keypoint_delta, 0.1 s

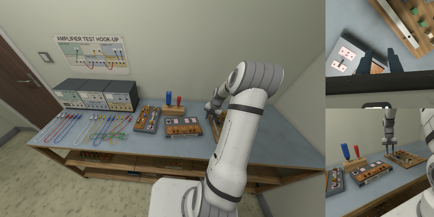R 348 610 539, -1 100 -1, 73 0 -68, 32. Base. Camera 717, 0 68 73, 100 0 0

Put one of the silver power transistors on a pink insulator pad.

R552500494497501494507500507
